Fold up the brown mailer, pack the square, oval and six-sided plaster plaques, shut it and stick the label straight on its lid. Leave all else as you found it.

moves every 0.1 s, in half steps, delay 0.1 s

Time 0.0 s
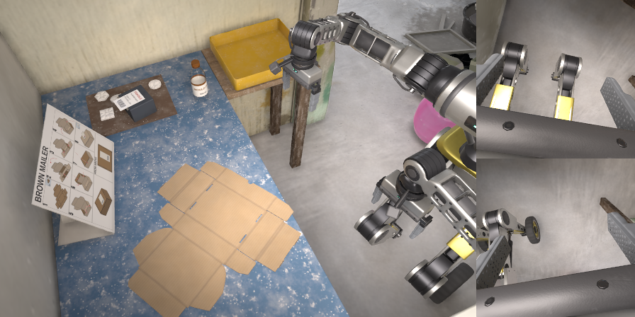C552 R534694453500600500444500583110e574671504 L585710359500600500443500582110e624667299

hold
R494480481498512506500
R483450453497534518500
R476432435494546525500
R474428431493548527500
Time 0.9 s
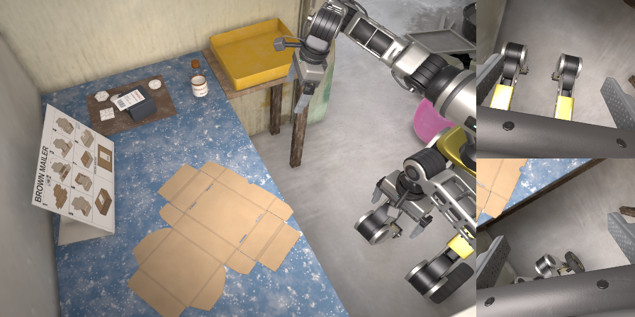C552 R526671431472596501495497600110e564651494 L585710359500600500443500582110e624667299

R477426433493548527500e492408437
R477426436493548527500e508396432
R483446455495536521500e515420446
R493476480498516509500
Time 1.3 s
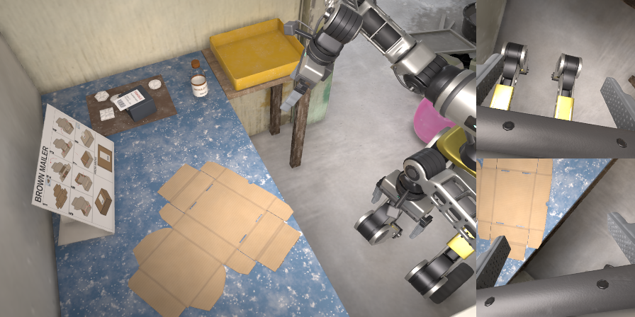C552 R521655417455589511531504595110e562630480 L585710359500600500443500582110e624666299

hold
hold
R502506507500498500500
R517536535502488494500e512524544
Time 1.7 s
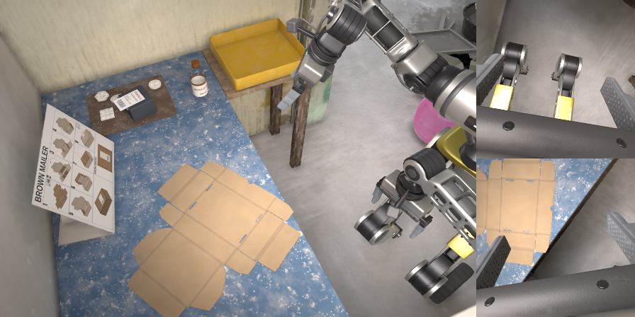C552 R520654416454588512534505594110e563626476 L585710359500600500443500582110e624666299

R534568562502476487500
R543584576502472484500
R543586576503472485500
R543584576505472484500
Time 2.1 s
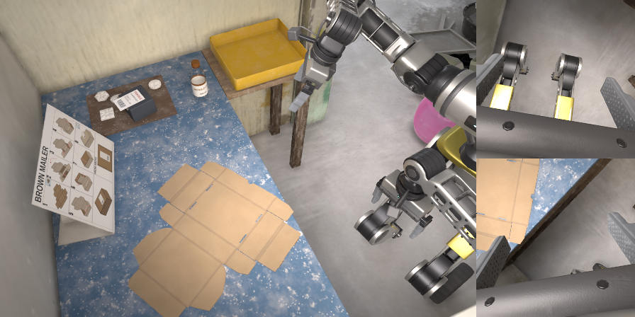C552 R528668430460592506518501598110e566638490 L585710359500600500443500582110e624666299

R543582574505472484500
R540574557503472485500
R538566540505474486500e526594519
R535558523506474485500e530556520
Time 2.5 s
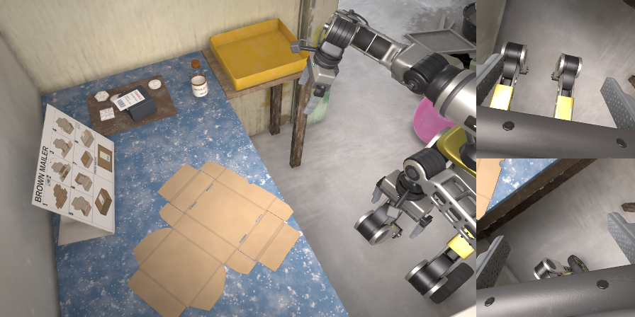C552 R537685443470595500496499600110e571667502 L585710359500600500443500582110e624666299

R534540471506470482500
R531522414506466482500
R527508386506468482500
R525502382503472482500e440378423
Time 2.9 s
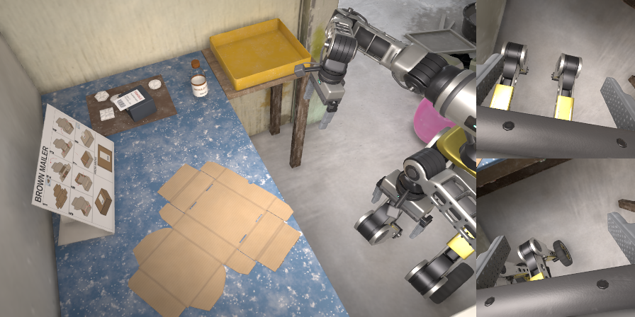C552 R544693433482598499472496596110e570665502 L585710359500600500443500582110e624666299

R523500381502472484500e443394408
R523500378502472484500
R522498379502472484500
R521500387501474486500
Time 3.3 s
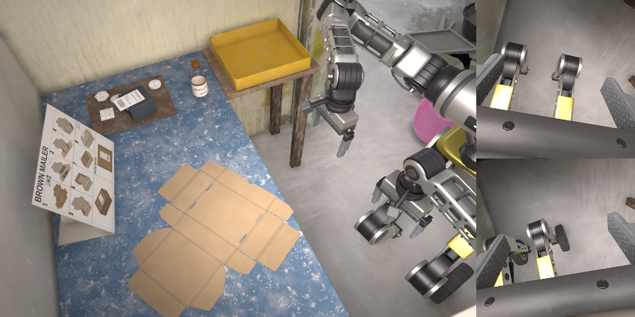C552 R550693404496600500449498586110e556637476 L585710359500600500443500582110e624667299

R513500428499484492500
hold
hold
R498498499
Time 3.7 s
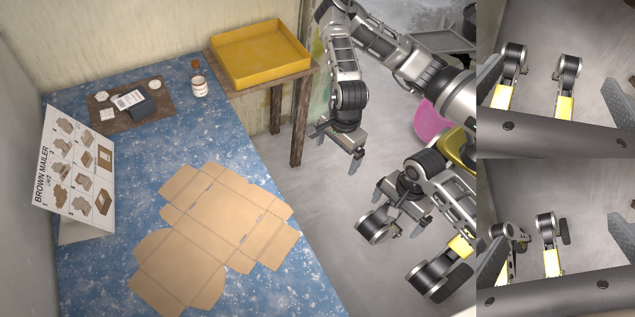C552 R552694395500600500443500582110e554633467 L585710359500600500443500582110e624667299

hold
B500500496
B500500489
B501500482
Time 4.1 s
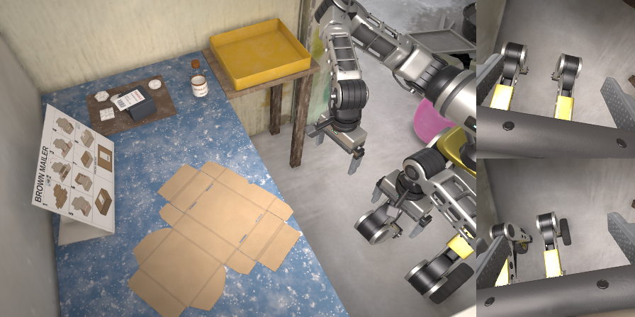C552 R551693396500600500445500583110e555633468 L584710360500600500445500583110e623667300

B501500475
R499500502 B501500467
B501500460
L499500502 B501500453
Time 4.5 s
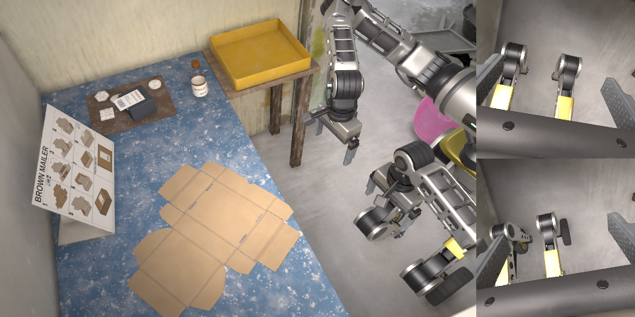C552 R551693405500600499452500587110e559633475 L581710365500600500451500587110e616667302

B501500447
B501500442
B502500437
B502500432
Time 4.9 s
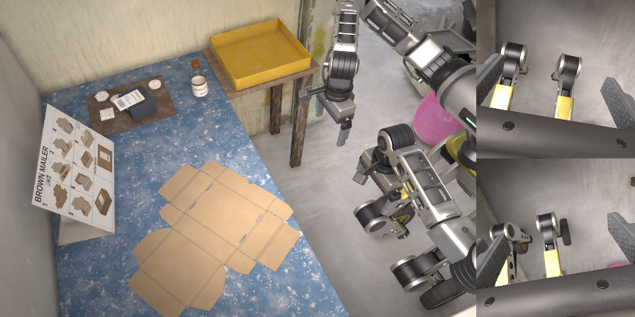C552 R552693422500600499467501594110e571633489 L575710379500600500467500594110e600667310

B502500428
R502500501 B502500425
B502500422
B502499420
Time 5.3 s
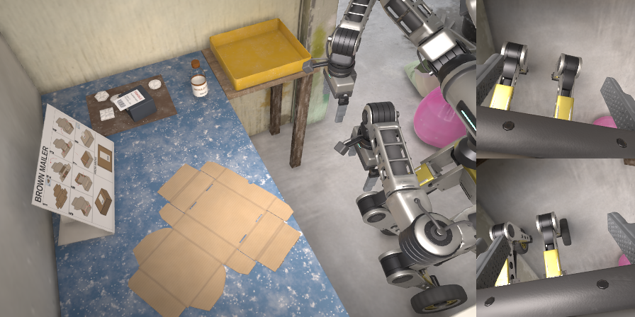C552 R558693445500600499489501599110e591633506 L571710397501600500489500599110e580667324

L502500501 B502499419
B502500418
R500500500 B502500418
B502500418
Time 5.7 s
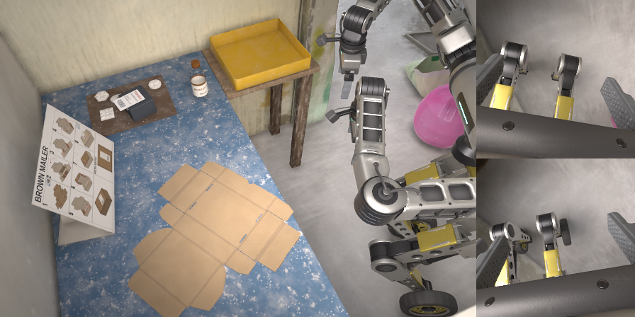C552 R571693468500600499514501599110e618633519 L571710419501600500514500599110e562667346

B502500420
B502500422
B502500425
B502500428
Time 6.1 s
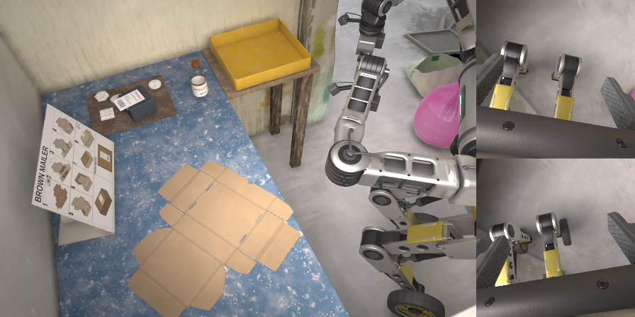C552 R588693487499600500538501593110e646633524 L577710439500600500537500593110e550667370

B502500432
B501500437
B501500443
B501500448
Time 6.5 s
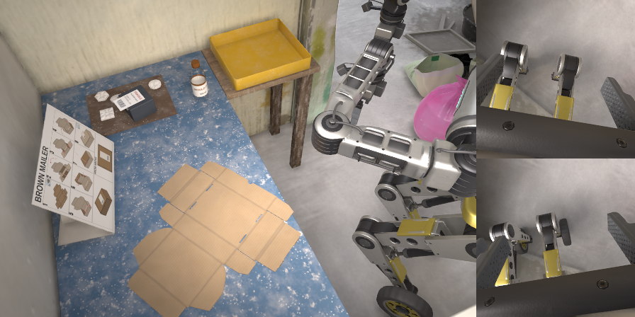C552 R608693500499600500557501582110e676633523 L586710456500600500557500582110e544667398

B502500454
B501500460
R498500499 L498500499 B501500467
B501500475
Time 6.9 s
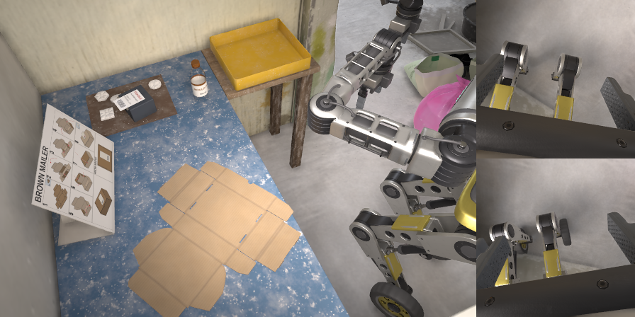C552 R619693504499600500566501575110e688633520 L592710463500600500566500575110e544667409

B501500482
R497500500 B500500490
B501500496
B506500500
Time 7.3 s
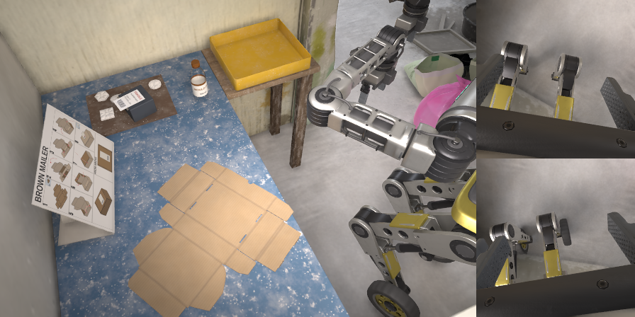C552 R623693506499600500570501572110e694633518 L595710466500600500570500572110e544667416

B516500500
B526500500
B536500499
B544500499
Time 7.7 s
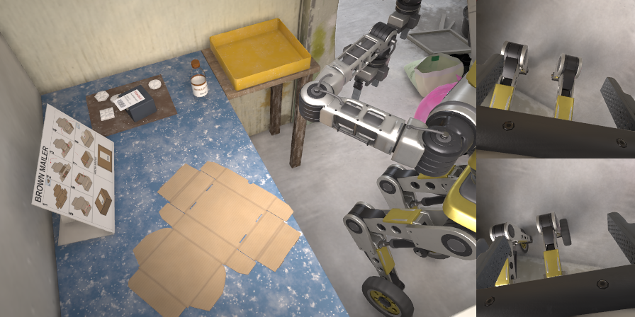C552 R617693512499600500570500572110e690633522 L589710472500600500570500572110e540667420

B552500499
B557500499
B562499499
B565499499
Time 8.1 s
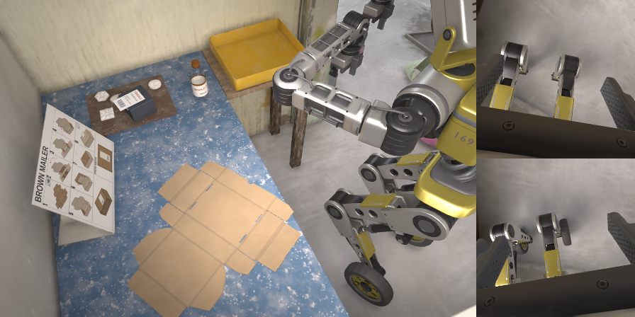C552 R601693528499600500570500571110e674633537 L572710488500600500570500571110e524667436

B567500499
B567500498
B566500498
L500500500 B563500499
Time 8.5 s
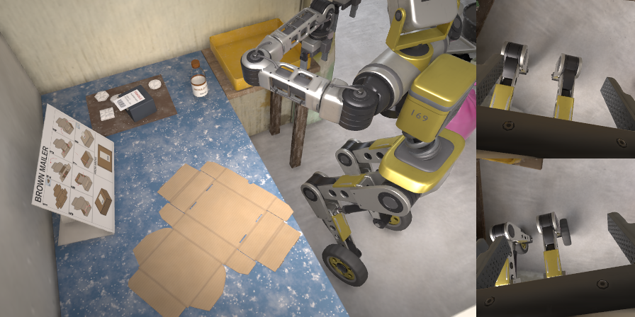C552 R580693549500600500570500571110e654633558 L551710510500600500570500571110e503667457

B558500499
B552500499
B546500499
B538500500
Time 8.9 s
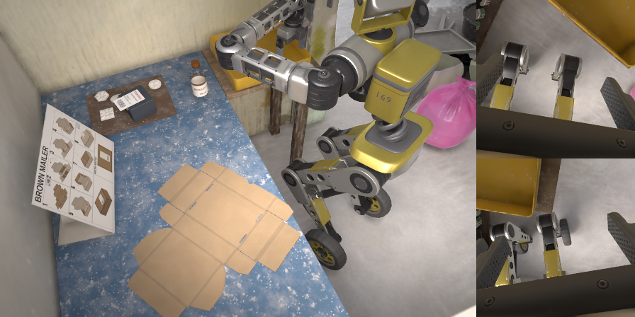C552 R563693567500600500571500571110e636633576 L534710527500600500571500571110e485667476

B529500500
B520500500
B510500499
hold
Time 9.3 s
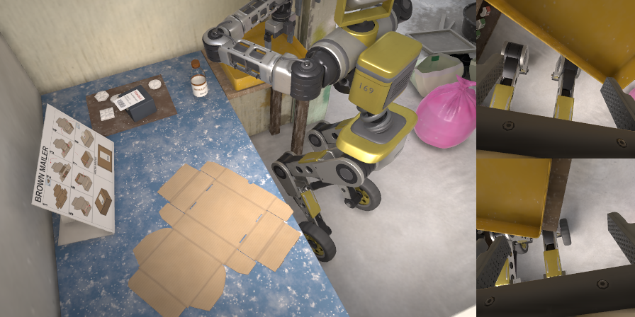C552 R554693575500600500571500571110e626633586 L525710536501600500571500571110e475667486

hold
hold
hold
hold
hold
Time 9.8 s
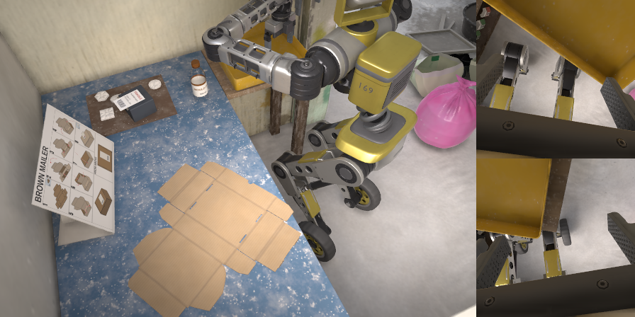C552 R555693575500600500571500571110e626633586 L526710536500600500571500571110e475667486

B500500504
B500500509
B501500516
B502500522
B502500528
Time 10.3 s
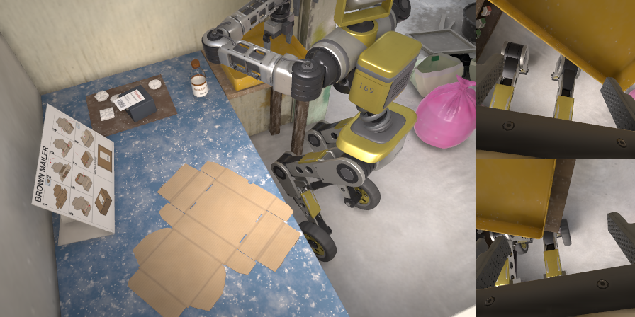C552 R552693575499600500569500573110e623633587 L524710534500600500569500573110e474667483

R498500499 B502500534
B502500540
L498500499 B502500546
B503500551
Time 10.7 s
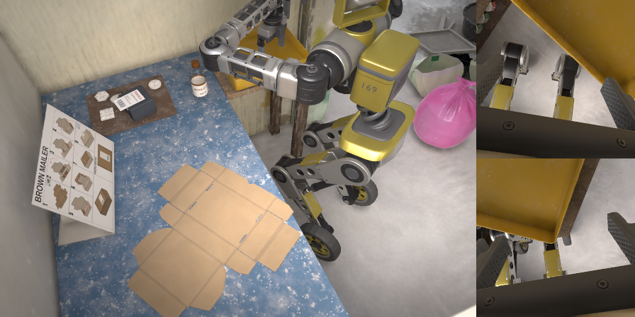C552 R539693571500600500560500580110e606633593 L516710527500600500560500580110e473667469

B503500555
B504500560
B504501564
R498500499 B504501568
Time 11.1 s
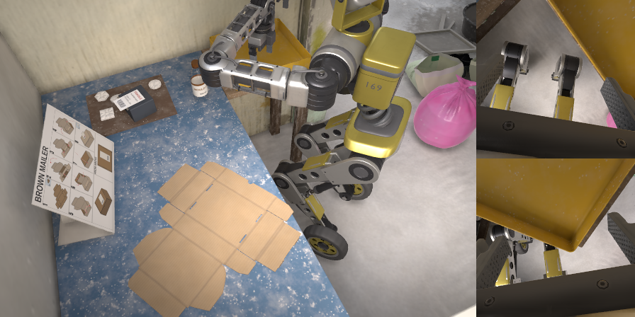C552 R524693564500600500547500588110e589633595 L508710517500600500547500588110e473667455

B504500572
B504500575
B504500577
B504500579
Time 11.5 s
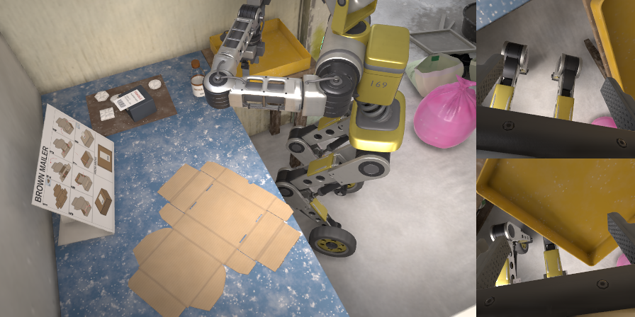C552 R504693550500600500526500596110e560633595 L498710501500600500526500596110e478667433

B505500581
B505501583
B505501584
L501500498 B505500584
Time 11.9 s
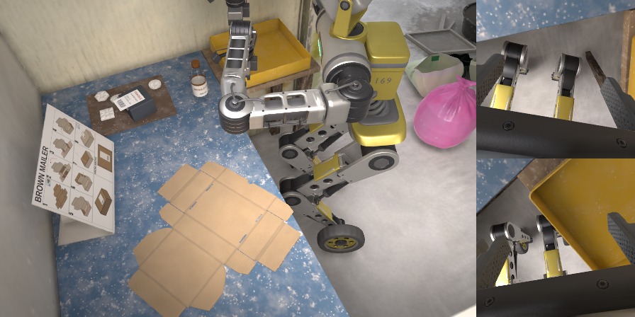C552 R484693526500600500499500600110e522633583 L492710478501600500498500600110e494667404

B505500583
B504500583
B504501582
B505501580
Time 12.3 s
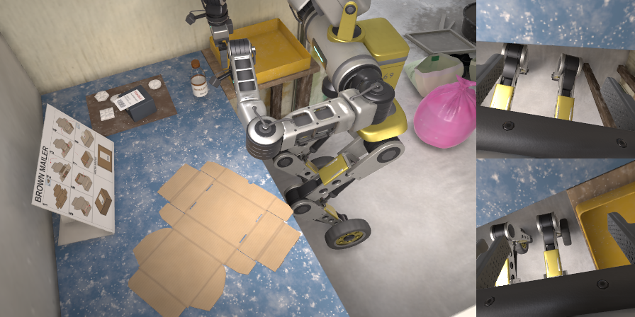C552 R473693504500600500476500597110e500633570 L492710458500600500476500597110e508667389

B505500578
B504500576
B504500573
B504500569
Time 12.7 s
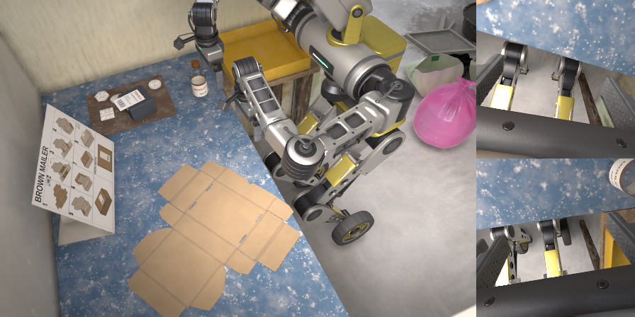C552 R467693477500600500454500589110e478633549 L496710438500600500453500589110e529667374

B504500566
B504501562
B503501557
B503500552
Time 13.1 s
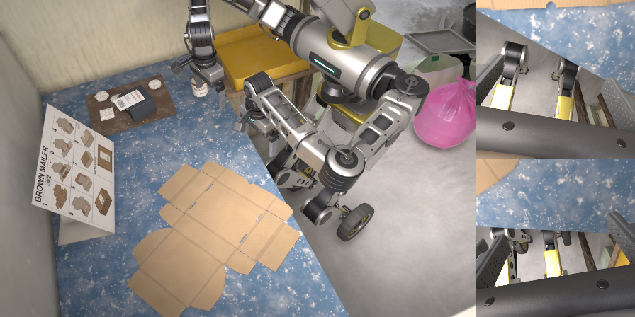C552 R467693455500600500436500577110e463633527 L504710422500600500436500577110e548667366

R499500502 B503500547
B502500542
B502500536
L499500502 B502500530
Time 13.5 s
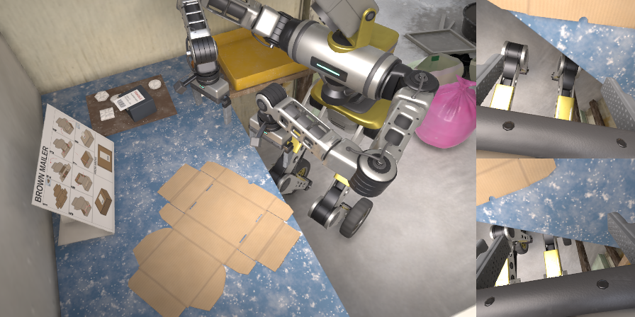C552 R470693438500600500426500567110e456633509 L512710412500600501426500567110e564667363

B501500524
B501500518
R500500503 B501500512
B500500506
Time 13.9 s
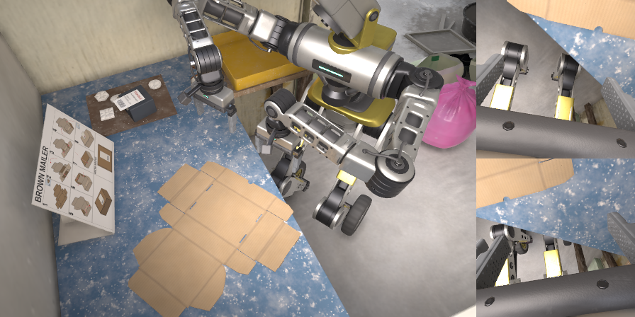C552 R473693430500600500421500561110e453633500 L516710407500600500421500561110e572667363

hold
hold
hold
hold
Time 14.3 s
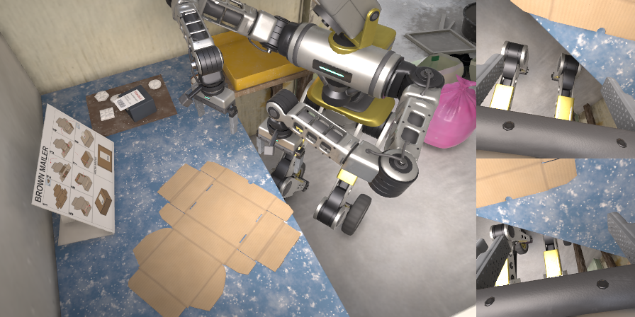C552 R473693430500600500420500560110e452633499 L517710406500600500420500560110e573667363

hold
R496500502500502500500
R492498504
R485498507499504502500
R480498510499506504500e505492516
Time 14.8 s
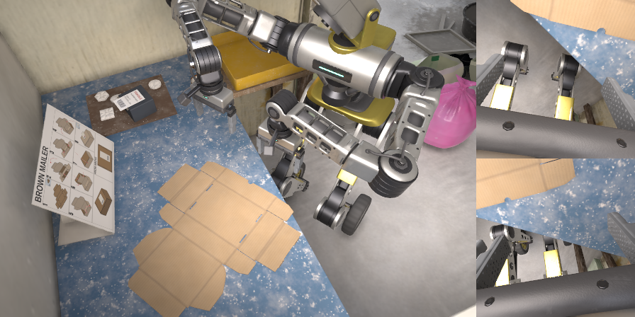C552 R471693430500600499421500562110e452634500 L517710406500600500420500560110e573667363

R475496514499508504500e507488520
R471494516498510503500e507492525
R467496518498512503500e506496529
R463496523498514503500e507498530
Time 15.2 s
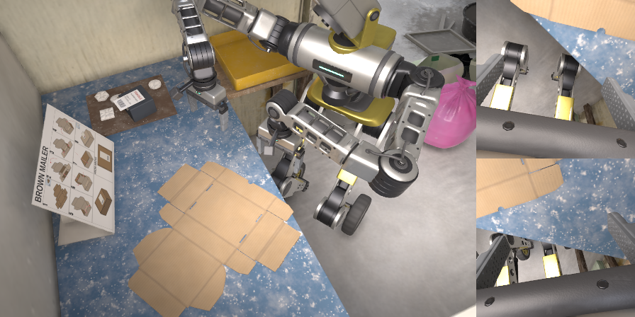C552 R466692433497600498425499566110e453632504 L517710406500600500420500560110e573667363

R459494525498516503500e509498534
R459496529498516503500e510498537
R458498534496516502500e511500543
R457498535494518501500e511504546
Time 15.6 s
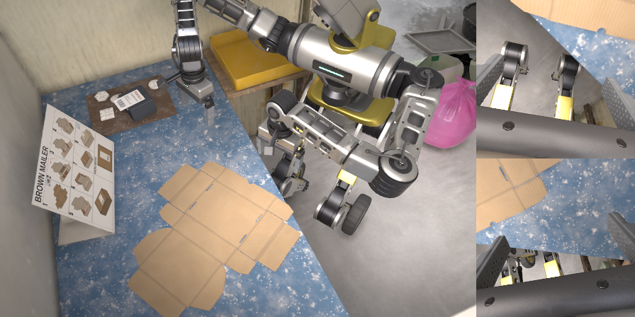C552 R456691440495600496435500576110e456632515 L517710406500600500420500560110e573667363

R457500538496518499500e512508544
R459504539496518499500e512512544
R462506539494518498500e511516546
R466510539492518497500e510522544
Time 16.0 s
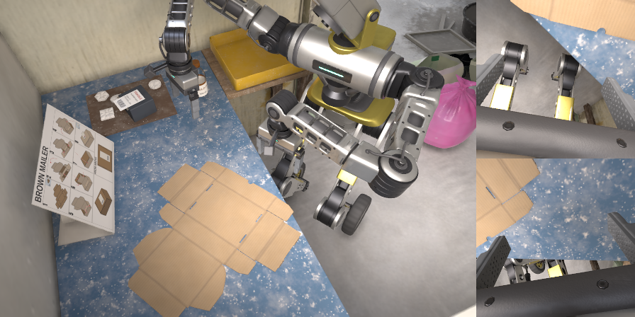C552 R447692449495600492446504584110e458635525 L517710406500600500420500560110e573667363

R469516539492518494500e510526544
R474520535493516492500e509530542
R479524532492514491500e509534539
R485530527490512490500e507540535
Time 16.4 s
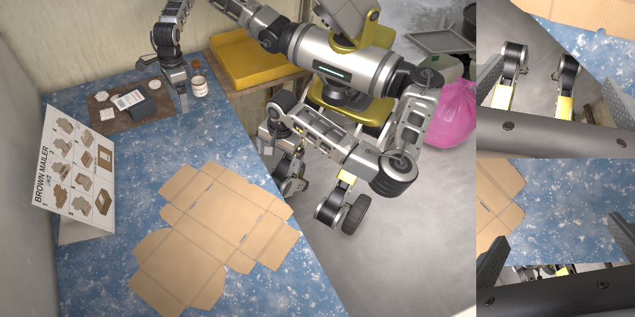C552 R441696457500599486457513590110e460642534 L517710406500600501420500560110e573667363

R490534520491510488500e503542527
R496538512491508488500e501548523
R502540504491504488500e497552515
R506542495491502488500e494550508
